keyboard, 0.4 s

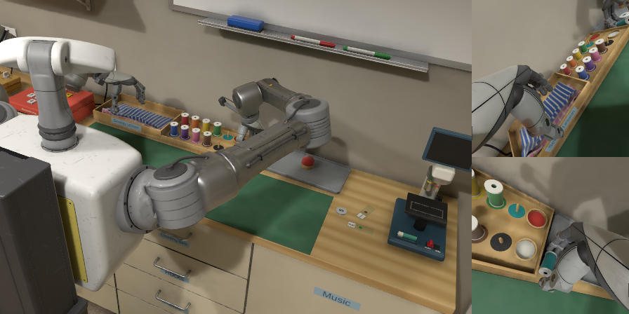R 84 817 1231, -20 95 -25, 59 32 74, 56, tips 13 15 134, 24 87 135, 7 87 135, -11 87 131. L -325 733 1368, 11 99 9, -78 14 -61, 77, tips 11 -4 134, 25 -97 135, 6 -98 135, -12 -98 131. Base. Camera 851, 4 56 83, 100 -7 0

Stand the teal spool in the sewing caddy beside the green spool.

R> x11 thumb 1 5 0 index 0 -6 0 middle 0 -5 0 ring 0 -5 0 L> x1
